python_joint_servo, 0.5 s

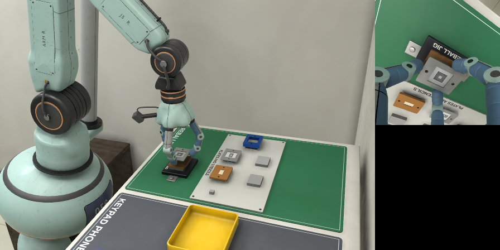R joints -4 -9 135 -1 42 -85, 282 17 48, 1 0 -100, 2 100 0, 49, tips 0 -31 146, 27 16 146, -30 17 146. Torso joints 159. Camera 622 -768 552, -33 83 -45, 94 34 -5
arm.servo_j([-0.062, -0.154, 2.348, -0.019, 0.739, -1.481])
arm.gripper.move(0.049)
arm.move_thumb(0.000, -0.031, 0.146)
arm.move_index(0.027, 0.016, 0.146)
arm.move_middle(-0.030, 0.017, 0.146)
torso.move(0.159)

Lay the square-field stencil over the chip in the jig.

arm.servo_j([-0.061, -0.146, 2.353, -0.018, 0.729, -1.482])
arm.gripper.move(0.034)
arm.move_thumb(0.000, -0.030, 0.146)
arm.move_index(0.025, 0.015, 0.146)
arm.move_middle(-0.028, 0.016, 0.146)
